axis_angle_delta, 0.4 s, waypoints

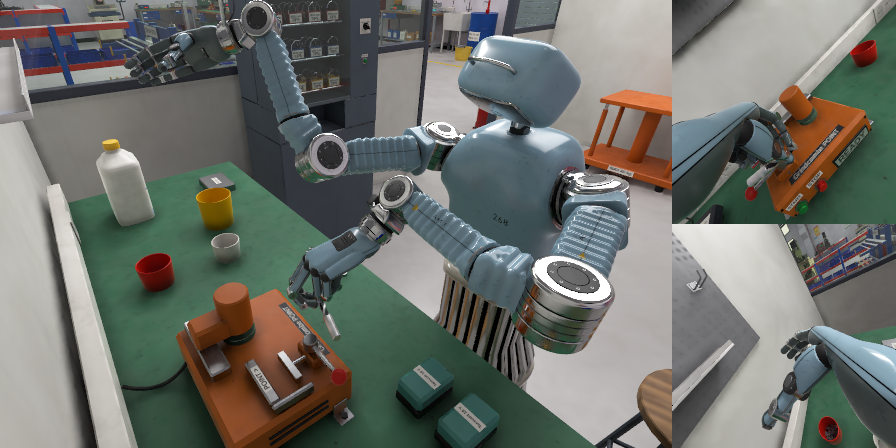R 621 -485 560, 90 27 -35, 24 -96 -12, 108, tips 16 23 126, 25 155 127, 7 155 127, -11 156 122, -28 156 103. L 506 -67 188, -1 0 -100, -96 26 1, 9, tips 16 -76 126, 26 -102 127, 7 -102 127, -10 -64 58, -22 -63 51. Camera 803 415 702, -49 -69 -53, -81 59 -2

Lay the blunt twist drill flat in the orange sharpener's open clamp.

right position: 0.0 -0.1 0.0; rotation: 0.71 -0.06 0.71 0.1
left position: 9.2 -1.9 -0.8; rotation: 0.03 -0.03 1.00 12.7; gripper: 0.0; thumb: 0.1 -1.7 -0.7; index: -0.2 1.0 -0.2; middle: -0.1 1.1 -0.3; ring: -0.1 -0.1 0.0; little: 0.1 0.0 0.0
